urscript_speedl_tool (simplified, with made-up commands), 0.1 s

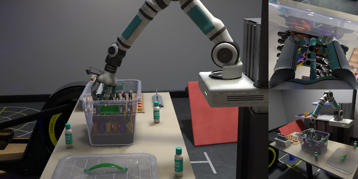R -187 545 1858, -37 93 -6, 62 30 72, 37, tips 0 -27 147, 25 -8 147, 15 21 147, -16 22 146, -25 -8 147. Base. Camera 718, -1 26 97, 100 3 0

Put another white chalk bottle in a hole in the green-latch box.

speedl(in_tool([0.045, -0.085, -0.202, -0.04, -0.01, -0.20]), a=5)
rq_move(194)
set_thumb([0.000, 0.000, 0.000])
set_index([0.000, 0.000, 0.000])
set_middle([0.000, 0.000, 0.000])
set_ring([0.000, 0.000, 0.000])
set_little([0.000, 0.000, 0.000])
set_base([0.000, 0.000, 0.00])
